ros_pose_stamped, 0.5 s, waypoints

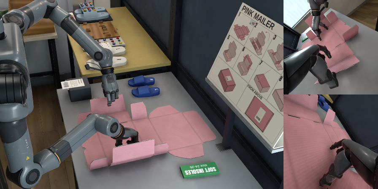R 475 -73 15, 9 -8 -99, 84 54 3, 72, tips 16 -15 120, 29 103 124, 6 44 75, -13 40 67. L 467 234 67, -1 11 -99, -9 99 11, 33, tips 18 -12 110, 27 -80 112, 6 -44 75, -13 -40 67. Base. Camera 153 -1181 1053, 27 79 -55, 95 -32 1
right_pose: {position: {x: 0.4753, y: -0.0732, z: 0.0152}, orientation: {x: 0.481, y: 0.875, z: -0.014, w: 0.058}}
right_gripper: {position: 0.0724}
right_thumb: {thumb_x: 0.0165, thumb_y: -0.0153, thumb_z: 0.1204}
right_index: {index_x: 0.0288, index_y: 0.1031, index_z: 0.1241}
right_middle: {middle_x: 0.0056, middle_y: 0.0441, middle_z: 0.0751}
right_ring: {ring_x: -0.0131, ring_y: 0.0397, ring_z: 0.0665}
left_pose: {position: {x: 0.4674, y: 0.2337, z: 0.0671}, orientation: {x: 0.044, y: -0.998, z: -0.054, w: 0.004}}
left_gripper: {position: 0.0333}
left_thumb: {thumb_x: 0.0180, thumb_y: -0.0119, thumb_z: 0.1099}
left_index: {index_x: 0.0269, index_y: -0.0795, index_z: 0.1120}
left_middle: {middle_x: 0.0056, middle_y: -0.0439, middle_z: 0.0748}
left_ring: {ring_x: -0.0131, ring_y: -0.0404, ring_z: 0.0666}
base: {forward: 0.0000, left: 0.0000, turn_left: 0.000}

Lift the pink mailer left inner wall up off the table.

right_pose: {position: {x: 0.4729, y: -0.0752, z: -0.0013}, orientation: {x: 0.481, y: 0.875, z: -0.019, w: 0.054}}
right_gripper: {position: 0.0577}
right_thumb: {thumb_x: 0.0207, thumb_y: -0.0074, thumb_z: 0.1224}
right_index: {index_x: 0.0278, index_y: 0.0895, index_z: 0.1269}
right_middle: {middle_x: 0.0056, middle_y: 0.0440, middle_z: 0.0751}
right_ring: {ring_x: -0.0131, ring_y: 0.0399, ring_z: 0.0667}
left_pose: {position: {x: 0.4683, y: 0.2726, z: 0.0266}, orientation: {x: 0.039, y: -0.994, z: 0.099, w: 0.000}}
left_gripper: {position: 0.0317}
left_thumb: {thumb_x: 0.0171, thumb_y: -0.0132, thumb_z: 0.1104}
left_index: {index_x: 0.0266, index_y: -0.0796, index_z: 0.1121}
left_middle: {middle_x: 0.0056, middle_y: -0.0441, middle_z: 0.0744}
left_ring: {ring_x: -0.0131, ring_y: -0.0404, ring_z: 0.0667}
base: {forward: 0.0001, left: 0.0000, turn_left: -0.002}
